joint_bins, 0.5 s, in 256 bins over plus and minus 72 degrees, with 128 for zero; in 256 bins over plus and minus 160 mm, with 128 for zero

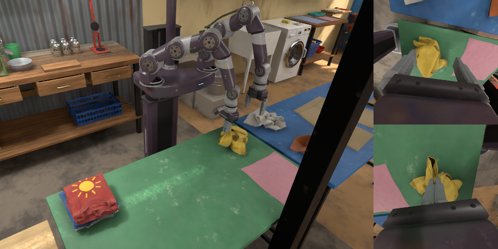R joints -38 57 -1 101 0 22 -52, 391 74 918, 0 0 -100, -100 -1 0, 5. L joints 10 31 11 116 0 22 -101, 407 253 1004, 1 0 -100, 100 0 1, 94. Torso joints 809. Base. Camera 1187 -840 1709, -65 52 -55, 59 80 6

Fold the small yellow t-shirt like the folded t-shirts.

134 109 126 139 128 137 122 6 128 128 128 128 128 128 128 254 128 128 128 128
